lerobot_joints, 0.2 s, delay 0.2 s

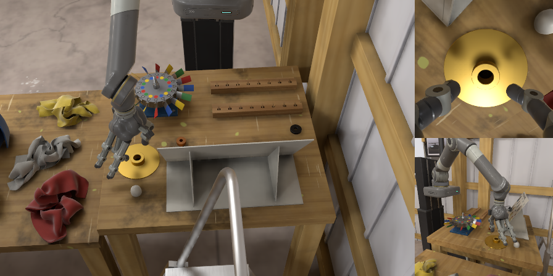R joints 27 53 17 84 -33 54 20, 665 -175 67, -1 0 -100, 79 -61 -1, 60, tips 0 -43 176, 30 125 157, 0 40 178, -30 123 158. Torso joints 860. Base. Camera 1544 160 1217, -63 -7 -77, -8 100 -3
{"j1.pos": 27.5, "j2.pos": 52.8, "j3.pos": 17.0, "j4.pos": 83.9, "j5.pos": -33.3, "j6.pos": 54.4, "j7.pos": 19.6, "grip.pos": 40, "thumb_x.pos": 0.0, "thumb_y.pos": -43.2, "thumb_z.pos": 175.8, "index_x.pos": 30.3, "index_y.pos": 124.8, "index_z.pos": 156.8, "middle_x.pos": 0.0, "middle_y.pos": 40.4, "middle_z.pos": 178.2, "ring_x.pos": -30.3, "ring_y.pos": 123.3, "ring_z.pos": 158.3, "t1.pos": 859.9, "forward.pos": 0.0, "left.pos": 0.0, "turn_left.pos": 0.0}

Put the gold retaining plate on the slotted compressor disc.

{"j1.pos": 27.3, "j2.pos": 54.1, "j3.pos": 16.8, "j4.pos": 83.1, "j5.pos": -33.2, "j6.pos": 53.4, "j7.pos": 19.9, "grip.pos": 39, "thumb_x.pos": 0.0, "thumb_y.pos": -42.8, "thumb_z.pos": 175.7, "index_x.pos": 30.3, "index_y.pos": 123.9, "index_z.pos": 156.7, "middle_x.pos": 0.0, "middle_y.pos": 40.6, "middle_z.pos": 178.2, "ring_x.pos": -30.3, "ring_y.pos": 125.1, "ring_z.pos": 157.1, "t1.pos": 859.9, "forward.pos": 0.2, "left.pos": 0.0, "turn_left.pos": 0.0}
